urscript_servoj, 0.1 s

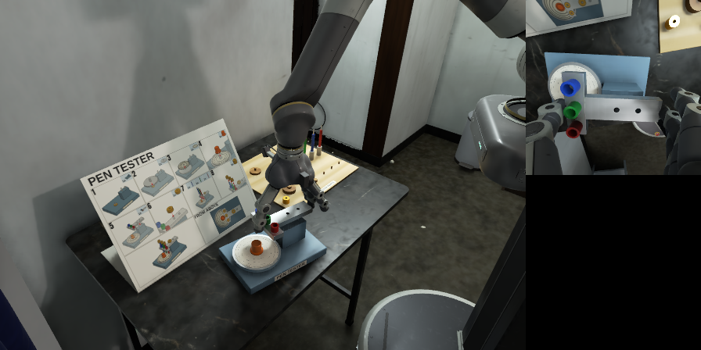R joints -5 48 14 109 -32 29 158, 549 145 127, 2 0 -100, -62 -79 -1, 138, tips 0 -82 177, 30 95 176, 0 79 179, -30 100 175. Torso joints 872. Base. Camera 368 853 745, 27 -78 -57, -95 -32 -1
servoj([-0.0891, 0.8293, 0.2400, 1.9069, -0.5643, 0.5104, 2.7541])
rq_move(24)
set_thumb([0.000, -0.082, 0.177])
set_index([0.030, 0.095, 0.176])
set_middle([0.000, 0.079, 0.179])
set_ring([-0.030, 0.100, 0.175])
set_torso([0.872])
set_base([0.000, 0.000, 0.0000])

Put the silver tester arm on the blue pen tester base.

servoj([-0.1163, 0.8443, 0.2075, 1.9029, -0.5252, 0.4821, 2.7381])
rq_move(49)
set_thumb([0.000, -0.055, 0.181])
set_index([0.030, 0.096, 0.176])
set_middle([0.000, 0.037, 0.181])
set_base([0.000, 0.000, 0.0001])
